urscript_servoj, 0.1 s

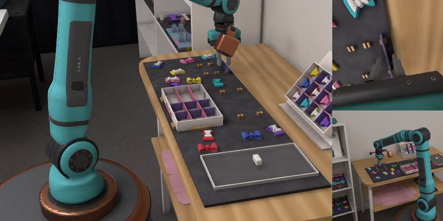R joints -45 6 110 0 63 111, 500 443 33, 0 0 -100, 91 40 0, 24. Camera 676 -1183 658, -22 87 -45, 97 22 -5
servoj([-0.7902, 0.1120, 1.9255, -0.0018, 1.1014, 1.9458])
rq_move(198)

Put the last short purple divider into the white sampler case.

rq_move(254)
